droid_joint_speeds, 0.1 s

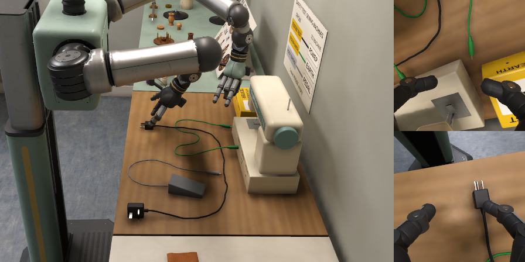R joints 99 -4 -112 98 -54 37 114, 286 113 73, -55 7 -83, 14 99 -1, 59, tips 0 -39 145, 23 102 129, 0 37 146, -23 102 129. L joints 111 26 -119 86 -69 28 29, 573 149 138, -10 -12 -99, 51 85 -15, 49, tips 0 34 130, 23 -102 129, 0 -33 132, -23 -102 129. Torso joints 676. Base. Camera 260 -1330 953, 11 83 -54, 99 -9 6

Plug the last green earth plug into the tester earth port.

[-0.10, -0.21, 0.00, -0.26, 0.00, 0.03, 0.03, 0.53, 0.000, 0.000, 0.000, 0.000, 0.000, 0.000, 0.000, 0.000, 0.000, 0.000, 0.000, 0.000, -0.27, 0.03, -0.11, 0.19, 0.21, -0.55, -0.03, 0.61, 0.000, 0.000, 0.000, 0.000, 0.000, 0.000, 0.000, 0.000, 0.000, 0.000, 0.000, 0.000, 0.001, 0.000, 0.000, 0.00]
